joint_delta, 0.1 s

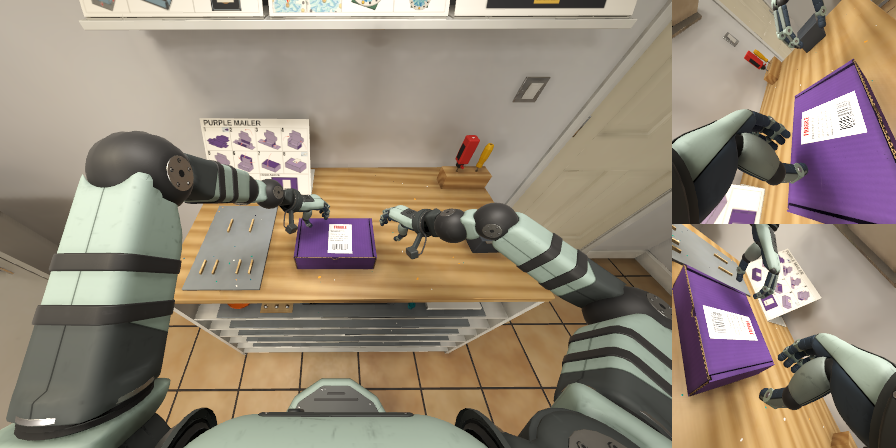R joints 66 57 118 114 52 22 -83, 533 -155 1013, 20 13 -97, 81 53 24, 44, tips 12 11 104, 18 67 105, 4 67 105, -11 68 102. L joints 123 1 4 86 -31 -7 -44, 587 56 992, 9 -8 -99, -55 82 -12, 40, tips 12 -13 104, 17 -66 105, 4 -66 106, -11 -66 102. Torso joints 793. Base. Head 0 50. Camera 130 -2 1522, 64 0 -77, 0 -100 0

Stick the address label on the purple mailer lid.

R496530507509480467474499t500500500r500500500 L552548470616493582479500t501499500i501500500m500500500 B500500500 E501500
